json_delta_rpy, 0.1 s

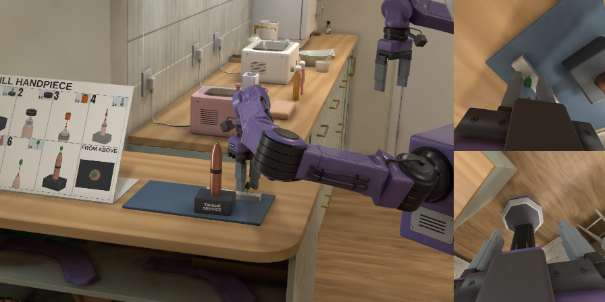R 397 -149 266, 0 0 -100, 0 -100 0, 94. L 493 291 46, 0 0 -100, 24 97 0, 28. Base. Camera -739 1568 676, 68 -67 -29, -69 -72 4

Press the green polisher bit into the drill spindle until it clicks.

{"left": {"grip": 0.00}}
